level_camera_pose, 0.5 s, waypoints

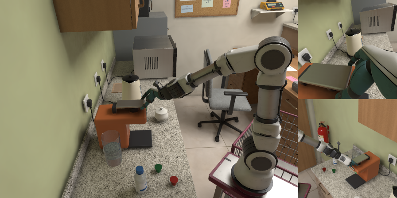R -52 557 916, -71 71 -2, -3 0 100, 51, tips 15 2 124, 15 92 125, 6 44 74, -10 40 66. Camera 812, -2 50 86, 100 3 0
R487639479429571498497500600051t500500500i500500500m500500500r500500500

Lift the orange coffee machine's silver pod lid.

R487639479429571498497500600041t500508500i500491500m500500501
